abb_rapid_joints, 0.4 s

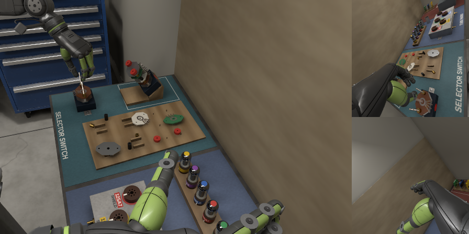R joints 43 68 1 141 -137 80 -50, 447 -292 437, 82 55 -14, 57 -82 6, 96, tips 15 -12 123, 21 106 124, 4 106 125, -13 107 122, -28 104 102. L joints 95 99 -93 118 112 -56 -32, 363 362 142, 4 -7 -100, -70 71 -8, 18, tips 15 -30 124, 24 -63 125, 6 -63 125, -9 -40 66, -21 -39 60. Torso joints 423. Base. Camera 328 -418 684, 32 65 -69, 92 -37 9
T_ROB_R: MoveAbsJ [43.2,67.8,0.7,140.5,-137.2,80.1,-49.9], vmax, fine, tool0;
T_ROB_R: g_MoveTo 96.0;
T_ROB_R: Set_thumb [14.9,-12.0,123.1];
T_ROB_R: Set_index [21.1,105.6,124.2];
T_ROB_R: Set_middle [3.9,106.3,125.3];
T_ROB_R: Set_ring [-12.6,106.7,121.6];
T_ROB_R: Set_little [-28.2,104.3,102.2];
T_ROB_L: MoveAbsJ [95.3,99.3,-92.8,118.2,112.2,-56.4,-32.0], vmax, fine, tool0;
T_ROB_L: g_MoveTo 18.0;
T_ROB_L: Set_thumb [14.8,-30.3,124.3];
T_ROB_L: Set_index [24.2,-63.3,125.5];
T_ROB_L: Set_middle [6.4,-63.3,125.0];
T_ROB_L: Set_ring [-9.5,-40.2,65.8];
T_ROB_L: Set_little [-21.4,-39.1,59.8];
Set_torso [422.6];
Set_base [0.0,0.0,0.0];

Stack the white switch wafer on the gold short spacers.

T_ROB_R: MoveAbsJ [42.9,67.8,0.8,140.6,-137.3,80.1,-49.9], vmax, fine, tool0;
T_ROB_L: MoveAbsJ [95.2,99.4,-93.4,118.1,112.0,-55.8,-32.5], vmax, fine, tool0;
T_ROB_L: g_MoveTo 22.2;
T_ROB_L: Set_thumb [14.8,-24.8,125.3];
T_ROB_L: Set_index [23.2,-70.8,127.0];
T_ROB_L: Set_middle [5.8,-59.8,123.0];
T_ROB_L: Set_ring [-9.5,-40.4,65.8];
T_ROB_L: Set_little [-21.2,-39.2,59.8];
Set_base [0.0,0.1,0.0];
